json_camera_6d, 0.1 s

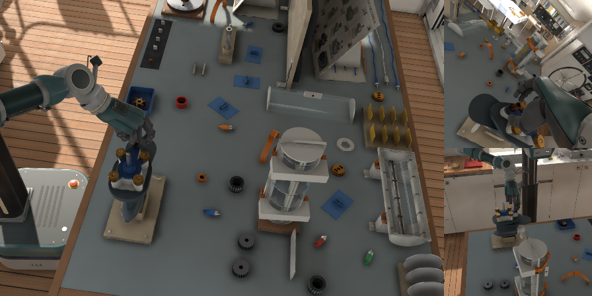R -220 -25 1160, 0 64 77, 100 7 -6, 36, tips 15 21 124, 24 73 125, 6 72 125, -10 40 63, -22 40 57. Camera 1163, 9 -62 -78
{"arm": {"position": [-0.220, -0.025, 1.160], "rotation": [0.097, -0.769, 0.632, 0.995, 0.075, -0.061], "gripper": 0.036, "thumb": [0.015, 0.021, 0.124], "index": [0.024, 0.073, 0.125], "middle": [0.006, 0.072, 0.125], "ring": [-0.010, 0.040, 0.063], "little": [-0.022, 0.040, 0.057]}}

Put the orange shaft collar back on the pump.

{"arm": {"position": [-0.220, -0.026, 1.159], "rotation": [0.096, -0.769, 0.632, 0.995, 0.075, -0.061], "gripper": 0.037, "thumb": [0.015, 0.021, 0.124], "index": [0.024, 0.073, 0.125], "middle": [0.006, 0.073, 0.125], "ring": [-0.010, 0.040, 0.065], "little": [-0.021, 0.040, 0.058]}}
